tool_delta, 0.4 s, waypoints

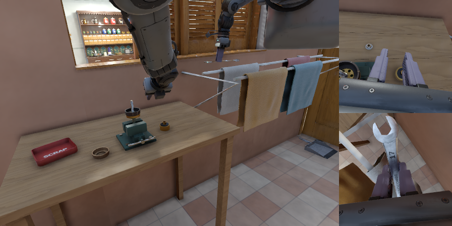R 293 113 1148, -14 99 0, -4 0 100, 18. L -75 199 722, -27 58 77, 94 0 33, 30. Base. Camera 370, -2 36 93, 100 4 0

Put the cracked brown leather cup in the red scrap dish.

R500500499500500500490 L492417472508501494540 B500500500
